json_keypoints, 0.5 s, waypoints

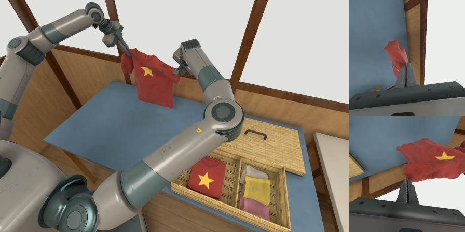R 811 -222 1191, 58 31 -76, 18 85 49, 3. L 814 113 1236, 44 -22 -87, 89 5 44, 3. Base. Camera 64 -476 1658, 64 26 -72, 38 -93 1
{"right": {"points": [742.5, -259.5, 1282.2, 809.4, -231.9, 1185.8, 813.6, -212.6, 1196.9]}, "left": {"points": [760.2, 139.5, 1340.3, 823.8, 113.4, 1241.2, 803.3, 112.3, 1231.0]}, "base": [0.0, 0.0, 0.000]}

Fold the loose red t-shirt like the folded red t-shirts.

{"right": {"points": [758.1, -260.4, 1236.1, 825.2, -232.0, 1140.0, 829.4, -212.4, 1151.5]}, "left": {"points": [772.8, 138.6, 1302.4, 839.4, 114.8, 1204.6, 817.3, 113.6, 1193.1]}}
